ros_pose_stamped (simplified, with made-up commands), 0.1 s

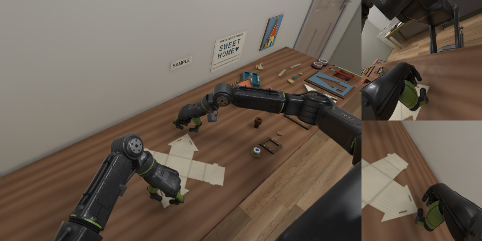R 585 -108 29, 3 2 -100, 74 67 3, 10, tips 18 29 106, 18 65 107, 6 43 75, -10 40 66, -21 39 59. L 372 117 26, -2 -1 -100, 74 67 -2, 10, tips 17 -29 106, 18 -65 108, 6 -43 74, -10 -40 66, -22 -39 60. Base. Camera 86 304 670, 59 -45 -67, -56 -82 6
right_pose: {position: {x: 0.5849, y: -0.1084, z: 0.0288}, orientation: {x: 0.406, y: 0.914, z: 0.014, w: 0.008}}
right_gripper: {position: 0.0104}
right_thumb: {thumb_x: 0.0176, thumb_y: 0.0290, thumb_z: 0.1065}
right_index: {index_x: 0.0175, index_y: 0.0653, index_z: 0.1073}
right_middle: {middle_x: 0.0062, middle_y: 0.0434, middle_z: 0.0745}
right_ring: {ring_x: -0.0096, ring_y: 0.0397, ring_z: 0.0661}
right_little: {little_x: -0.0213, little_y: 0.0391, little_z: 0.0595}
left_pose: {position: {x: 0.3724, y: 0.1174, z: 0.0259}, orientation: {x: -0.405, y: -0.914, z: 0.010, w: 0.007}}
left_gripper: {position: 0.0102}
left_thumb: {thumb_x: 0.0171, thumb_y: -0.0290, thumb_z: 0.1064}
left_index: {index_x: 0.0176, index_y: -0.0649, index_z: 0.1076}
left_middle: {middle_x: 0.0062, middle_y: -0.0434, middle_z: 0.0744}
left_ring: {ring_x: -0.0099, ring_y: -0.0401, ring_z: 0.0661}
left_little: {little_x: -0.0216, little_y: -0.0391, little_z: 0.0598}
base: {forward: 0.0000, left: 0.0000, turn_left: 0.000}

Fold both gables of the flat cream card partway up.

right_pose: {position: {x: 0.5863, y: -0.1129, z: 0.0222}, orientation: {x: 0.406, y: 0.914, z: 0.014, w: 0.008}}
right_gripper: {position: 0.0106}
right_thumb: {thumb_x: 0.0175, thumb_y: 0.0294, thumb_z: 0.1061}
right_index: {index_x: 0.0174, index_y: 0.0653, index_z: 0.1072}
right_middle: {middle_x: 0.0065, middle_y: 0.0435, middle_z: 0.0744}
right_ring: {ring_x: -0.0097, ring_y: 0.0397, ring_z: 0.0662}
right_little: {little_x: -0.0212, little_y: 0.0392, little_z: 0.0598}
left_pose: {position: {x: 0.3716, y: 0.1175, z: 0.0185}, orientation: {x: -0.405, y: -0.914, z: 0.010, w: 0.007}}
left_gripper: {position: 0.0104}
left_thumb: {thumb_x: 0.0170, thumb_y: -0.0290, thumb_z: 0.1064}
left_index: {index_x: 0.0174, index_y: -0.0644, index_z: 0.1076}
left_middle: {middle_x: 0.0061, middle_y: -0.0435, middle_z: 0.0750}
left_ring: {ring_x: -0.0100, ring_y: -0.0405, ring_z: 0.0662}
left_little: {little_x: -0.0209, little_y: -0.0391, little_z: 0.0597}
base: {forward: -0.0001, left: 0.0000, turn_left: 0.000}
